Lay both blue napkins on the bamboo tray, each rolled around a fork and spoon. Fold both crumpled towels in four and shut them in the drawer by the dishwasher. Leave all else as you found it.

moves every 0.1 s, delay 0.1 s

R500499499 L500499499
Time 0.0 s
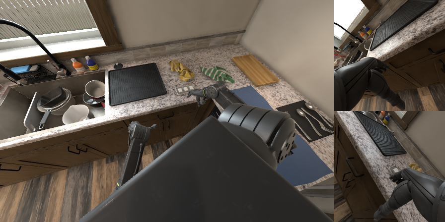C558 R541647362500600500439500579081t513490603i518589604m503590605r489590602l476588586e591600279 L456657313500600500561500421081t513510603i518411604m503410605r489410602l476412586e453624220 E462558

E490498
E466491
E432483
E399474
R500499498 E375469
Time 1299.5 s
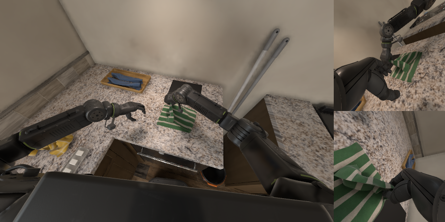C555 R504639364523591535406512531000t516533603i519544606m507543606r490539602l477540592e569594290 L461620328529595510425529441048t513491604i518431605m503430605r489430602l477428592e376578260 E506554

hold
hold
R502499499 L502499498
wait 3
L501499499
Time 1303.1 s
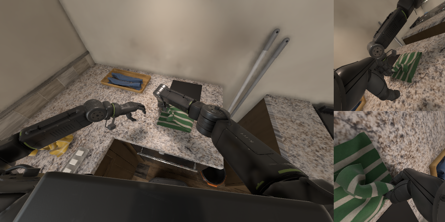C555 R499651365563574522423558526000t516534603i518545606m505544606r490539602l477541592e536583298 L461620328529595510425529441048t513491604i518431605m503430605r489430602l477428592e376578260 E506554

Rt497497502m499504500r500506500l501505500
Rt497496501i500501499l500504500
Rt499495501i500504500m499504500r500505500l500505500
Rt500497500m500503500r500504500
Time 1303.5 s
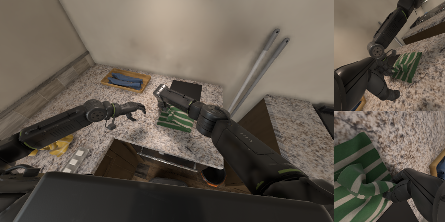C555 R499651365563574522423558526004t513531605i518547605m504548605r490547602l477548592e536583298 L461620328529595510425529441048t513491604i518431605m503430605r489430602l477428592e376578260 E506554

Rt500496500i500504501m500504500r500505500l500505500
R500499499500500501500i500503500
R500498499t500496500i500503500m500503500r500504500l500504500
R500498499500500502500
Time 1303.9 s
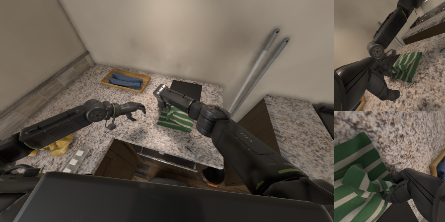C555 R498651365563574522423558526012t512527605i518552606m503552605r489552602l477554592e536583298 L461620328529595510425529441048t513491604i518431605m503430605r489430602l477428592e376578260 E506554

R498497499501500504500i500502500m500502500
R494496500503500507500
R489494502504500511500t501499500i500502500m500502500r500501500l500501500e511498503
R484491504506500515500e514496504
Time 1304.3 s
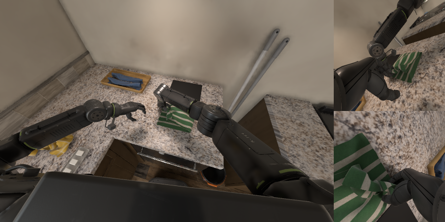C555 R497650366560577523421555526017t512524605i518554605m503554605r489555602l477557592e538584298 L461620328529595510425529441048t513491604i518431605m503430605r489430602l477428592e376578260 E506554

R483488504506500518500t500498500i500502500m500502500r500502500l500502500e518496505
R483486503506500519500r500501500l500501500
R487484501506500519500r500501500l500501500
R493482499505500517500l500501500
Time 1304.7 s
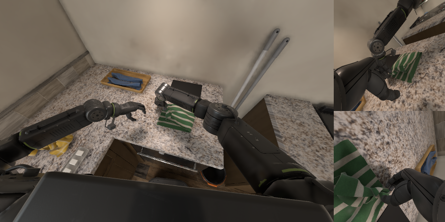C555 R491647367546584528412538529021t513523605i518556605m503556605r489557602l477558592e544582300 L461620328529595510425529441048t513491604i518431605m503430605r489430602l477428592e376578260 E506554

R498481496505500516500t500498500i500501500m500501500r500501500
R502481494504500514500r500501500l500501500
R504482492504500513500i500502500m500502500r500502500l500501500
R507482490504500512500i500501500m500501500r500501500l500501500
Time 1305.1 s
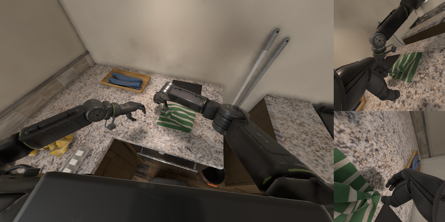C555 R488641367529590533407519531023t512521605i518557605m503557605r489558602l477559592e553584299 L461620328529595510425529441048t513491604i518431605m503430605r489430602l477428592e376578260 E506554

R509482489504500511500i500501500m500501500r500501500l500501500
R512483489503500509500l500501500
R512485489502500507500
R511488491501500505500
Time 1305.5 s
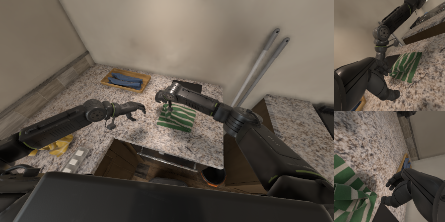C555 R490635364518591537405505532025t512521605i518558605m503558606r489559602l477560592e564586297 L461620328529595510425529441048t513491604i518431605m503430605r489430602l477428592e376578260 E506554

R509492493501500504500
hold
hold
R501499498500500500500
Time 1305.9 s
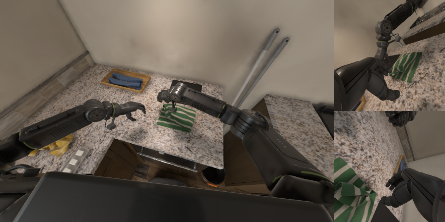C555 R493632362513591539405500532025t512521605i518558605m503559606r489559602l477560592e569587295 L461620328529595510425529441048t513491604i518431605m503430605r489430602l477428592e376578260 E506554

hold
hold
R506497495501500503500t500499500i500501500m500501500r500501500l500501500
R511495490502500506500t500498500l500502500
R520494484504500511500i500501500m500501500r500501500
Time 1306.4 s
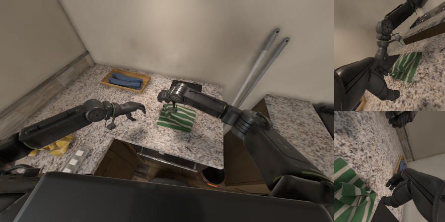C555 R494632362512591539405499532026t512520605i518559605m503559606r489559602l477561592e570587295 L461620328529595510425529441048t513491604i518431605m503430605r489430602l477428592e376578260 E506554

R525494479505500514500i500501500m500501500r500501500
R529495476505500516500t500499500r500501500
R529496476506500517500
R529499477506500518500
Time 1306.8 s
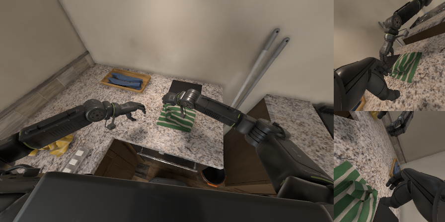C555 R501630355498590544407482531029t512519605i518560605m503560606r489561602l477562592e582590287 L461620328529595510425529441048t513491604i518431605m503430605r489430602l477428592e376578260 E506554

R528501478506500518500
R528506478505500518500
R528510479505500518500
R526516481505499516500
